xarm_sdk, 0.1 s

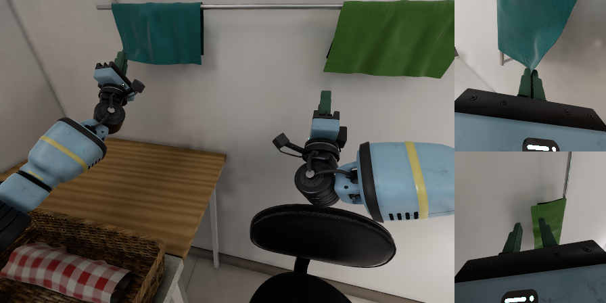R 657 -132 1214, 89 -12 45, -42 17 89, 33. L 761 437 1278, 81 16 56, 57 -4 -82, 2. Base. Head 10 35. Camera 168 15 1393, 81 14 -57, 17 -99 0
right.set_servo_cartesian([656.6, -131.8, 1214.3, 63.4, 5.5, 79.6])
right.set_gripper_position(256)
left.set_servo_cartesian([761.1, 436.8, 1277.9, -55.6, -7.2, -83.9])
left.set_gripper_position(14)
base.move(0.0, 0.0, 0.0)
head.move(9.9, 34.9)

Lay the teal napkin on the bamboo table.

right.set_servo_cartesian([666.3, -114.2, 1217.4, 62.0, 7.2, 81.2])
left.set_servo_cartesian([751.5, 437.7, 1282.1, -58.4, -6.3, -83.6])
left.set_gripper_position(0)
head.move(9.8, 34.8)
